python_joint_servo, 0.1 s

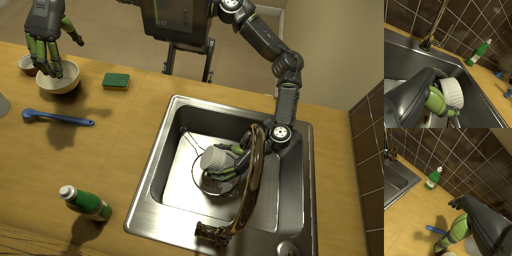R joints 123 28 -85 75 -94 93 -133, 552 -135 285, 0 0 -100, 100 0 0, 96, tips 15 -12 123, 21 106 124, 4 106 125, -13 107 122, -28 104 102. L joints 62 56 -66 63 150 -47 -6, 609 283 7, -1 -94 -35, -100 1 0, 78, tips 15 -2 125, 21 -94 126, 3 -95 126, -13 -95 122, -27 -92 108. Torso joints 335. Camera 913 259 689, -50 -10 -86, -24 97 3
right.servo_j([2.152, 0.493, -1.478, 1.316, -1.642, 1.617, -2.323])
right.gripper.move(0.096)
right.move_thumb(0.015, -0.012, 0.123)
right.move_index(0.021, 0.106, 0.124)
right.move_middle(0.004, 0.106, 0.125)
right.move_ring(-0.013, 0.107, 0.122)
right.move_little(-0.028, 0.104, 0.102)
left.servo_j([1.091, 0.984, -1.155, 1.105, 2.616, -0.822, -0.106])
left.gripper.move(0.078)
left.move_thumb(0.015, -0.002, 0.125)
left.move_index(0.021, -0.094, 0.126)
left.move_middle(0.003, -0.095, 0.126)
left.move_ring(-0.013, -0.095, 0.122)
left.move_little(-0.027, -0.092, 0.108)
torso.move(0.335)

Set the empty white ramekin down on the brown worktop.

right.servo_j([2.152, 0.494, -1.478, 1.318, -1.642, 1.617, -2.323])
left.servo_j([1.130, 1.000, -1.174, 1.145, 2.558, -0.809, -0.092])
left.gripper.move(0.063)
left.move_thumb(0.016, -0.047, 0.118)
left.move_index(0.020, -0.069, 0.125)
left.move_middle(0.005, -0.082, 0.125)
left.move_ring(-0.012, -0.087, 0.122)
